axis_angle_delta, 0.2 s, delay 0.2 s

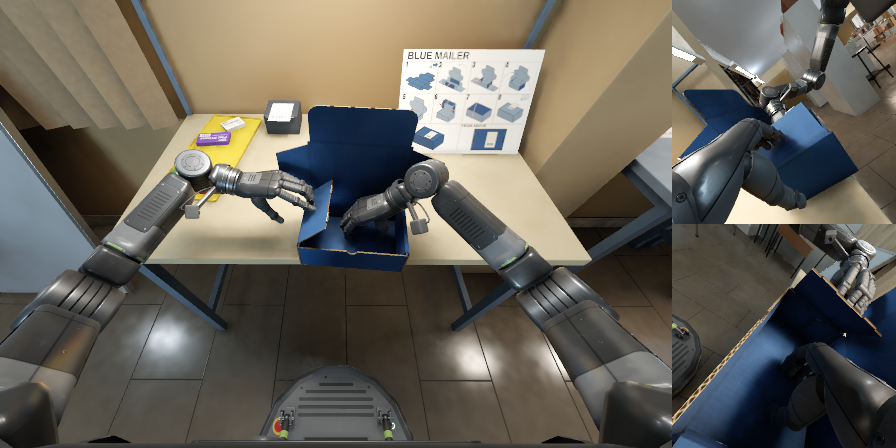R 469 -71 797, 0 0 -100, 9 100 0, 54, tips 15 14 124, 21 84 125, 4 80 125, -13 81 122, -27 84 109. L 484 100 876, -5 -59 -81, 8 80 -59, 84, tips 15 2 125, 21 -100 126, 4 -94 125, -12 -95 121, -27 -98 106. Base. Head 0 49. Camera 103 2 1336, 60 0 -80, 0 -100 0

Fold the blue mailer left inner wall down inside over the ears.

right position: -0.2 -0.3 -1.2; rotation: -0.81 0.57 0.17 0.8; gripper: 5.4; thumb: 0.0 0.0 0.0; index: 0.0 -0.1 0.1; middle: 0.0 0.1 0.0; ring: 0.0 -0.1 0.0; little: 0.0 -0.1 0.0
left position: -0.1 -0.9 -1.6; rotation: 0.79 -0.51 0.33 6.5; gripper: 7.8; thumb: 0.0 -0.6 0.0; index: 0.0 -0.3 -0.1; middle: 0.0 0.6 0.0; ring: 0.0 0.7 0.0; little: 0.0 0.6 0.3
base: 0.0 0.0 0.0
